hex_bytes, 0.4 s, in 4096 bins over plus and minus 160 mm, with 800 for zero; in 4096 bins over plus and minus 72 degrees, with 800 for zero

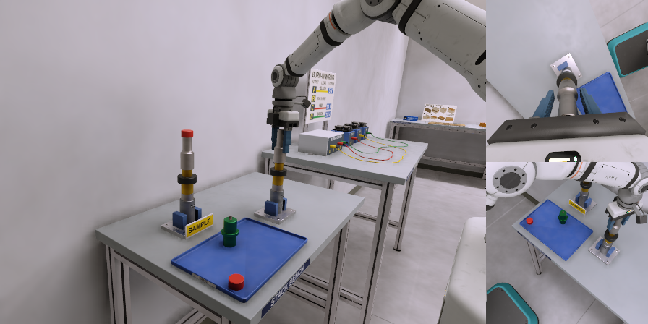R 130 182 933, 1 100 0, 48 -1 -88, 50. Base. Camera 417, 1 24 97, 100 -5 0

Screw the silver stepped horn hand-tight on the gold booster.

8048068057F77FA2AF8AF800800800
